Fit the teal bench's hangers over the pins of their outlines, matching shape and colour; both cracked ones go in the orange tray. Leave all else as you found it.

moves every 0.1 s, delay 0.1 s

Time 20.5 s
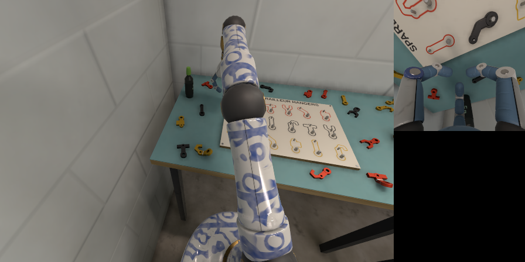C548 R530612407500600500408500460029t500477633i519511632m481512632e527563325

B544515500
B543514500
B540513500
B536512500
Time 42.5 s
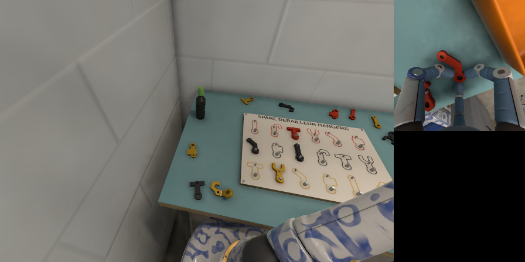C548 R678631274500600501528501404020t500482632i516509632m485509632e598558280

R500496500i488493492m512493492
R500488500t500508495
R497478505500499500500
R491469514500498501500
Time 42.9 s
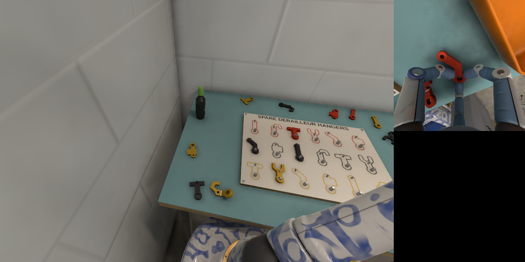C548 R678628274500600501528501404018t500483631i515508631m485508631e598558279

R482468528500496500500
R473475543500493500500e474480510
R466485553500491500500
R464493557500491501500
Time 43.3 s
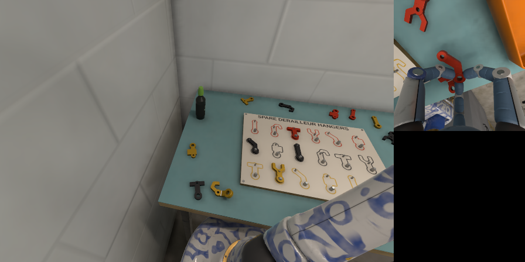C548 R670617288500600501535501406018t500483631i515508631m485508631e591552282

R464497558500491501500
R464499558500491500500
R463499558500491500500
R464499557500491501500
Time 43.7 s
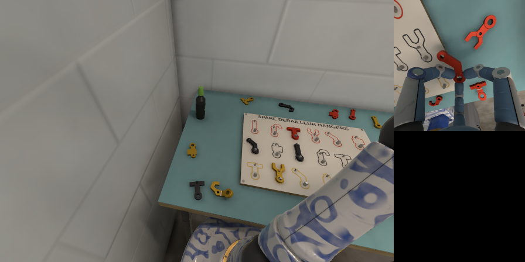C548 R655616312500600500547500412018t500483631i515508631m485508631e578545288

R464500557500491501500
R464501558501491501500
R464502556501491500500
R467506552501491500500
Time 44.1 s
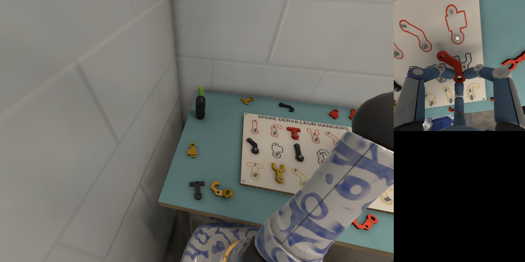C548 R640616336500600500558500419018t500483631i515508631m485508631e571544294

R473510542500493500500
R483513527500496501500
R492512514
R497508505501499500500
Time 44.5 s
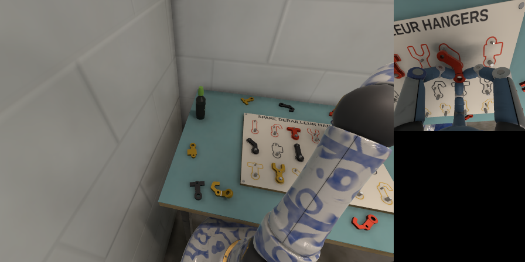C548 R630620351499600500565500424018t500483631i515508631m485508631e568546301

R499504501
R500501499
hold
hold
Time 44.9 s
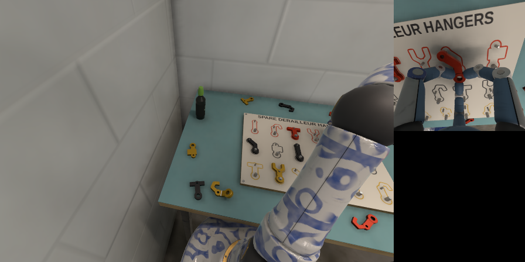C548 R630622352500600500566500425018t500483631i515508631m485508631e567546301

hold
R500501499
R500503499
R500504499
R500505500
R500506500
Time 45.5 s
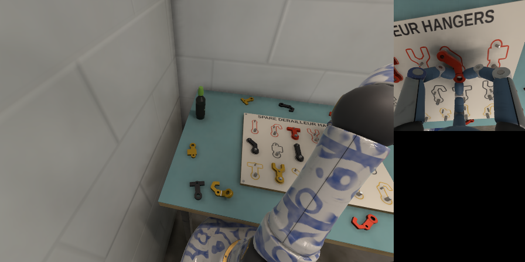C548 R630623351500600500566501424018t500483631i515508631m485508631e568546301

R500507500
R500508500
R500508500
R500506500
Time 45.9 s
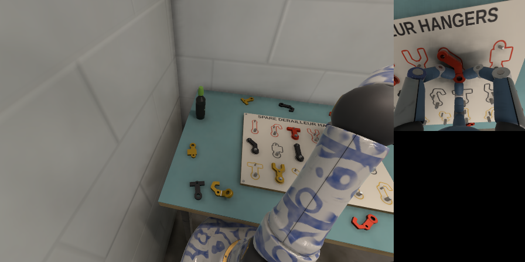C548 R630626351500600501566501424018t500483631i515508631m485508631e568547302

hold
hold
R501499500t500506497i492494494m508495494
Rt500502499i497498498m503498498
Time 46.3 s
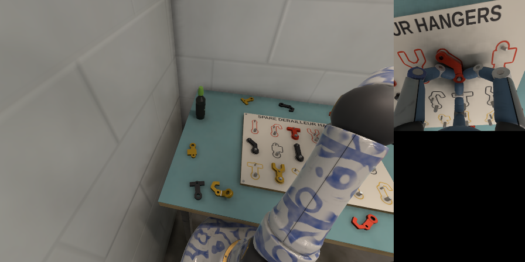C548 R630627351500600500566501424017t500483631i514508631m485508631e568547302

R500498500t500499500i500501500m499500500
R500497500t500499500i501501500m499501500
R500491500t500498500i502501500m499501500
R500484498500498500500t500498500i502501500m498501500
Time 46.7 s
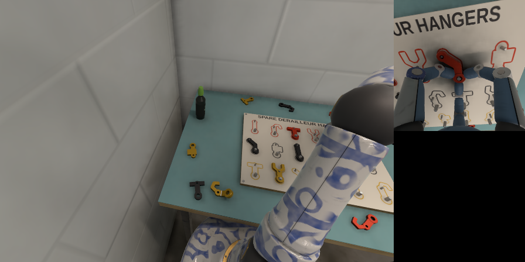C548 R630627351500600500566501424020t500482632i515509632m484508632e568547302

R498474490500490501500t500494500i505503500m495503500
R495468480500479501500t500489501i510506501m490506501
R491471466500466502500t500486505i514508507m486509507
R488480456499456502500t500485511i516510513m484510513
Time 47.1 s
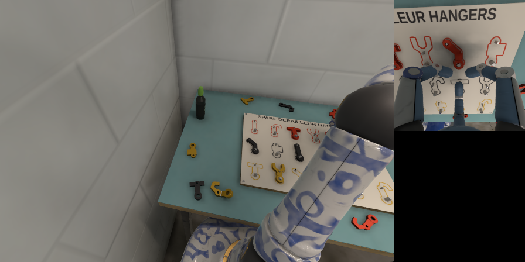C548 R629617347499600501576501435031t500476632i520511632m480511632e566544297

R487490451499450503500t500485513i512507512
R487495449499448503500i510506509m491506509
R487498450500449504500
R487499450500449504500
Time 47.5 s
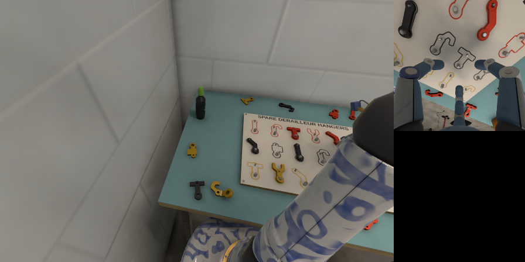C548 R623612328496600499600504498069t500457645i537521645m463521645e560536283

R487500449501448504500t500499500
R487501449501448504500t500498500
R486501449501448505500
R486502450501449506500
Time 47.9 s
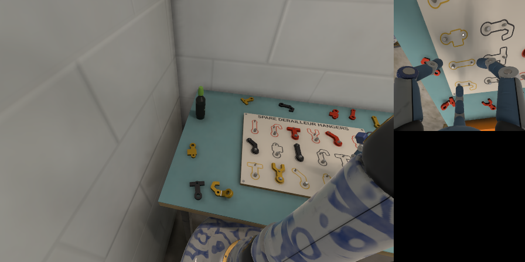C548 R618611307493600497575507566074t500456646i540523647m461523647e553532271

R488505452502452505500
R489508455502455505500
R491512467501467504500
R494514480501479503500
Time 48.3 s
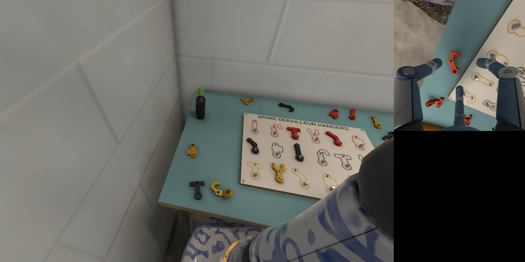C548 R612613287489599494515507599075t500455647i540523647m461523647e546531264

R498510491500490502500
R500505497
hold
hold
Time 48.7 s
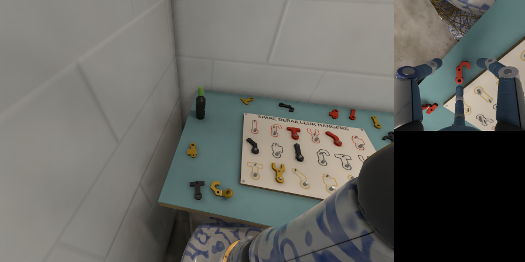C548 R611617282488599493495506600075t500455647i540523647m461523647e545531263

hold
R500505500
R500510501
R500512501
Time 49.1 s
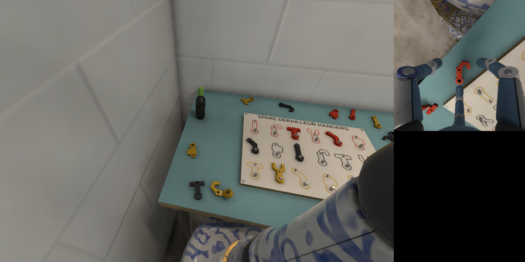C548 R611618282488599493495507600075t500455647i540523647m461523647e545531263

R500513501
R500511500
R500508499
R499504495
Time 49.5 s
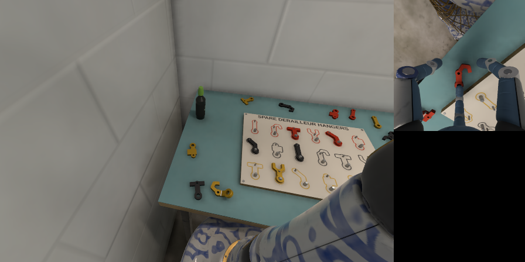C548 R611623282487599493495507600075t500455647i540523647m461523647e547531264

R497503490500499500500m499499500
R497502487m498499501
R497502486m497498501
R498502489
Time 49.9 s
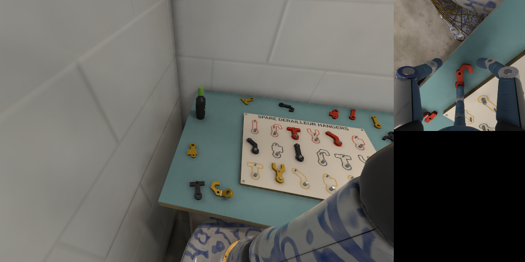C548 R610624279489599494494506600074t500455647i540523647m462524646e546531263

R498501492m497498501
R499498495m496498501
R499494497
hold
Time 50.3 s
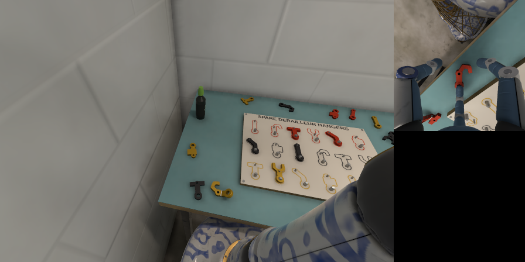C548 R610624276489599493494506600075t500455647i540523647m460523647e544531262

R500497500m501500500
Rm502501500
hold
Rt500503498i497498498m503500499
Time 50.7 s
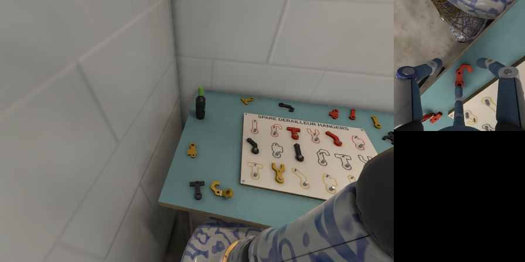C548 R609622275488599493494507600076t500455647i540523647m460522647e544531261

R500498500t500508493i493496492m507496493
R500497501500501500500t500511489i490494487m511494487
R501496501500501499500t500512488i490494488m510494487
R503495502t500510492i490494492m509495491
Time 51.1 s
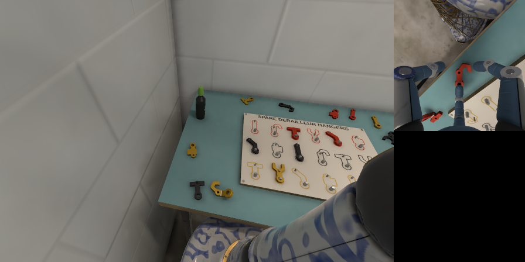C548 R609621275488599493495507600055t500464638i531518638m469518638e544531261

R506495504501500498500t500507496i490494497m509495496
R509496506502499497500m508496499
R511498507503499496500t500503500m504497500
R513500508503500495500t500504500m503498500
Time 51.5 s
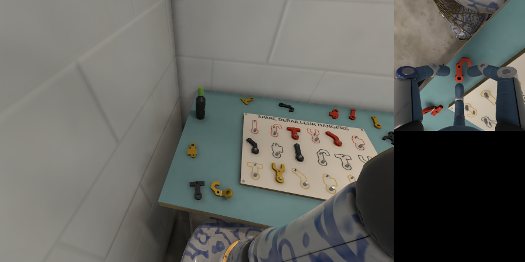C548 R612620277491599495494505600035t500473633i521512633m479513632e544531261

R513502508503500495500t500496501i497499499m502499499
R511503507503499495500t500502498i494496497m507496497
R508505505503499496500t500501499i499499499m501499499
R505507503t500508497i495497497m505497497
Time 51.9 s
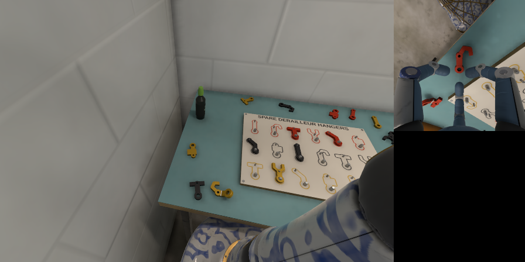C548 R618621281498600499494501600028t500473632i516510631m483510631e545531262

R503507502501500499500t500503501i504502502m497502502
R502505501
R500503500
R500502500
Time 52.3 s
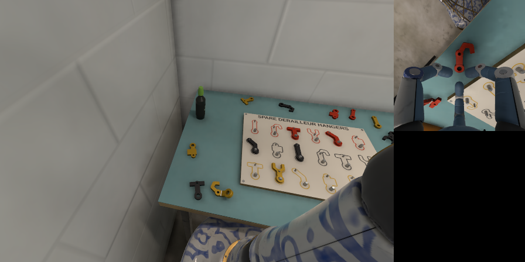C548 R619623281499600500494500600027t500478632i518510632m481511632e546531263

hold
R500501500
hold
hold
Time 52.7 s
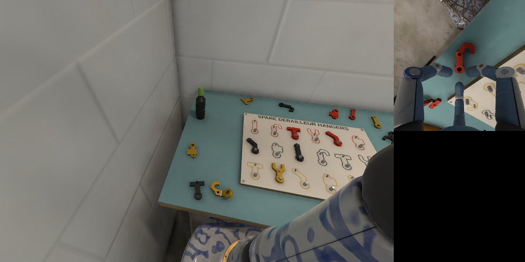C548 R619624281499600500494500600029t500477633i520511633m481511633e546531263

R500505500
R500510500
R500514500500501500500
R500514500
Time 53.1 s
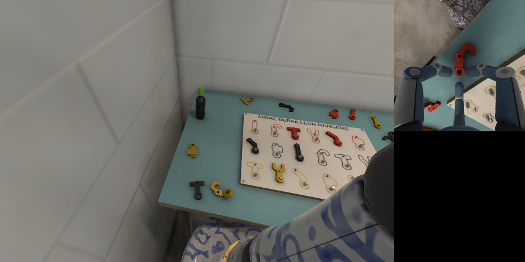C548 R619627281499600500494500600029t500477633i520511633m481511633e547531264

R500512500
R500509500
hold
hold
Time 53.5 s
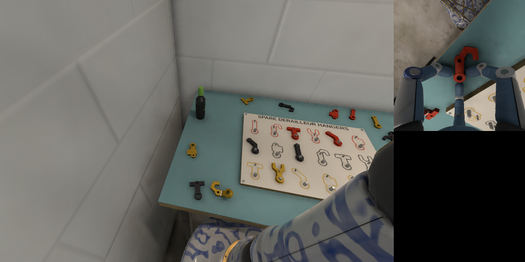C548 R619631281499600500495500600029t500477633i520511633m481511632e549531265

R500501500t500503500i497499500m502499500
Rt500505500i496498500m504497500
Rt500505500
Rt500504500i496498500m504498500
Rt500503500i496498500m504498500
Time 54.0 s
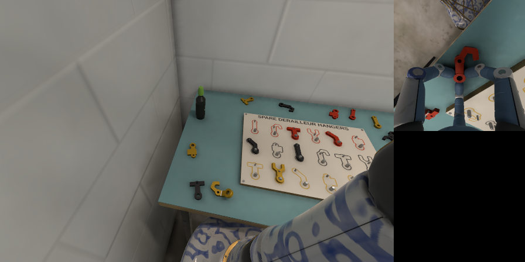C548 R619631281500600500495500600021t500482632i516509632m484509632e549531265

Rt500500499i498499498m502499498
Rt500504497i493496495m508496495
Rt500508494i488493491m512493491
R500499500t500509494i487492491m513493491
R500492500
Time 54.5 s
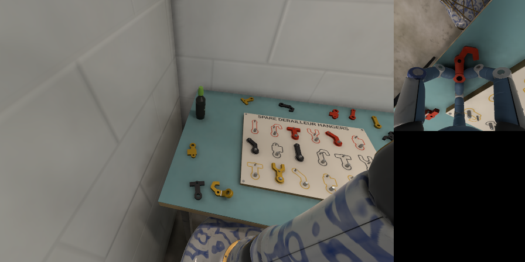C548 R619631281500600500495500600018t500483631i515509631m486508631e549531265

R499483502500501500500
R494472511500508500500
R489467522500518500500t500508495
R480472538500532500500
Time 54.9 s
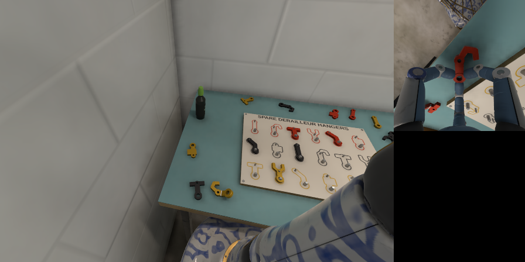C548 R618625283500600500499500600017t500483631i515508631m486508631e546531263

R473481551500542500500
R469490559500548500500
R467497561501550501500
R466500562501551501500
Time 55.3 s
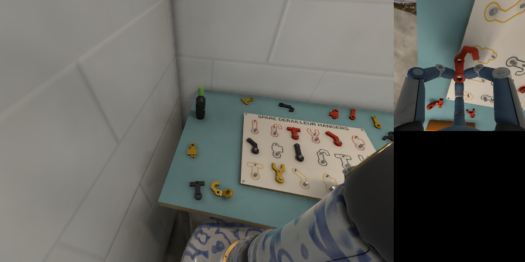C548 R608616302501600499551500586017t500483631i515508631m486508631e541530262

R467501561501550501500
R468501561501550501500
R467501562501551500500
R467501561501551500500
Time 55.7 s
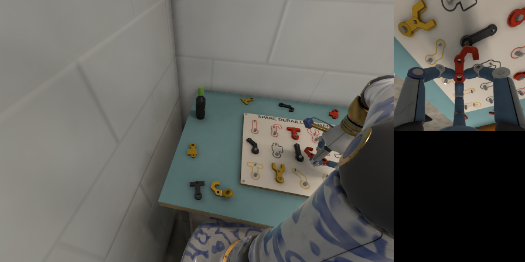C548 R595616327500600499595500530017t500483631i515508631m486508631e544531269

R467502560501551500500
R469506558502548501500e514508532
R472509552502542500500
R480512537501531500500m511493493
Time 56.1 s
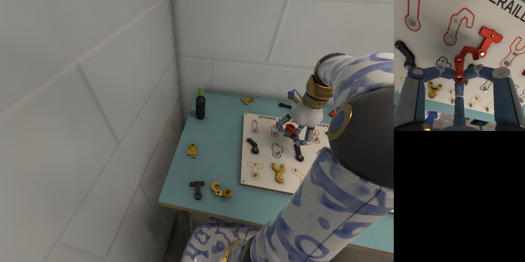C548 R581617352501600499591499460017t500483631i515508631m486508631e549533281

R488514523501519500500
R496512510
R499507502501502501500
R500503500
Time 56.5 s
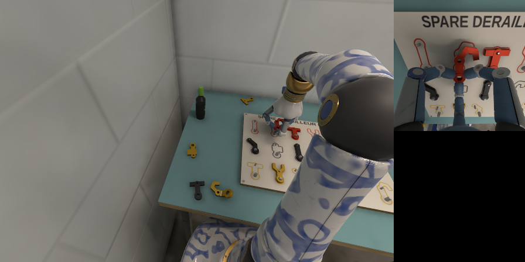C548 R575621363501600499575499433017t500483631i515508631m486508631e551536289

hold
hold
hold
R500503500
R500505500
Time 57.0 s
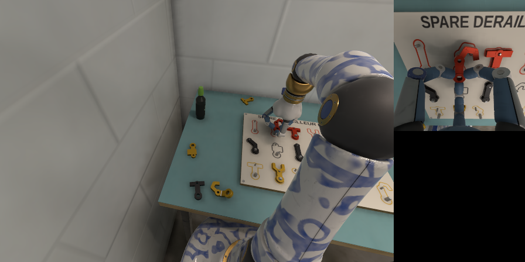C548 R576622363500600500575500433017t500483631i515508631m486508631e552536289

R500507499
R500508499
R500510500i489492492m511493492
R500509500
